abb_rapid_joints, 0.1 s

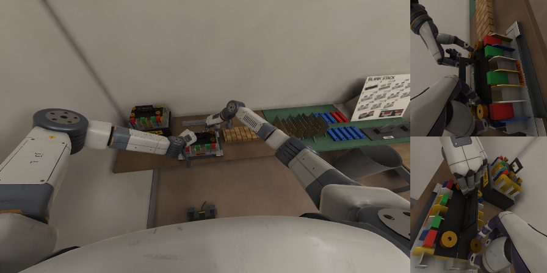R joints 48 23 -51 60 78 -60 -55, 630 -110 103, 1 2 -100, 32 95 2, 11, tips 15 30 125, 15 68 125, 6 44 74, -10 40 66, -22 39 59. L joints 79 21 -125 95 7 -46 60, 574 41 102, 47 27 -84, -53 85 -3, 12, tips 15 -26 125, 15 -64 125, 6 -44 74, -10 -40 66, -22 -39 59. Torso joints 892. Base. Head -7 53. Camera 125 -10 744, 59 -7 -80, -12 -99 0
T_ROB_R: MoveAbsJ [47.8,22.6,-51.4,60.1,78.3,-60.1,-54.9], vmax, fine, tool0;
T_ROB_R: g_MoveTo 10.7;
T_ROB_R: Set_thumb [15.2,30.0,124.6];
T_ROB_R: Set_index [15.5,67.7,125.5];
T_ROB_R: Set_middle [6.2,43.6,74.3];
T_ROB_R: Set_ring [-9.6,40.1,66.1];
T_ROB_R: Set_little [-21.7,39.5,59.2];
T_ROB_L: MoveAbsJ [79.0,21.0,-125.2,94.8,7.2,-45.9,59.9], vmax, fine, tool0;
T_ROB_L: g_MoveTo 12.2;
T_ROB_L: Set_thumb [15.0,-26.4,124.6];
T_ROB_L: Set_index [15.5,-63.6,125.3];
T_ROB_L: Set_middle [6.2,-43.6,73.8];
T_ROB_L: Set_ring [-10.3,-40.0,65.8];
T_ROB_L: Set_little [-21.6,-39.2,59.4];
Set_torso [891.8];
Set_base [0.0,0.0,0.0];
Set_head [-6.8,53.3];

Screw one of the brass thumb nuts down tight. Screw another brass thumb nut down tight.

T_ROB_R: MoveAbsJ [42.3,25.5,-50.1,72.4,59.3,-52.5,-21.8], vmax, fine, tool0;
T_ROB_R: g_MoveTo 0.0;
T_ROB_R: Set_thumb [16.2,42.0,120.5];
T_ROB_R: Set_index [16.5,52.7,121.5];
T_ROB_R: Set_middle [6.2,43.6,71.3];
T_ROB_R: Set_ring [-9.6,40.1,63.1];
T_ROB_R: Set_little [-20.7,39.5,57.2];
T_ROB_L: MoveAbsJ [81.7,25.7,-128.2,92.9,-2.8,-22.0,53.6], vmax, fine, tool0;
T_ROB_L: g_MoveTo 0.0;
T_ROB_L: Set_thumb [16.0,-40.4,120.6];
T_ROB_L: Set_index [16.5,-51.6,121.3];
T_ROB_L: Set_middle [6.2,-43.5,70.9];
T_ROB_L: Set_ring [-10.3,-39.8,63.0];
T_ROB_L: Set_little [-20.5,-38.9,56.7];
Set_base [0.0,-0.1,0.0];
